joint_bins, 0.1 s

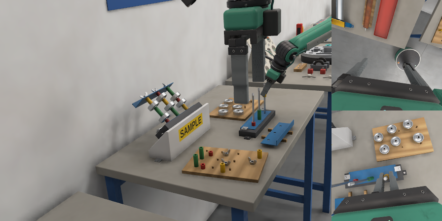R joints 95 74 -115 115 -123 55 61, 566 -422 128, 46 -5 -89, -12 -99 0, 14. L joints 23 111 -5 103 113 -103 10, 393 579 452, 0 0 -100, 0 -100 0, 110. Torso joints 723. Base. Camera 264 1134 611, 43 -84 -32, -90 -43 -10

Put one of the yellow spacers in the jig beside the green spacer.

121 125 126 124 121 122 134 0 128 128 128 128 128 128 128 255 128 128 128 128
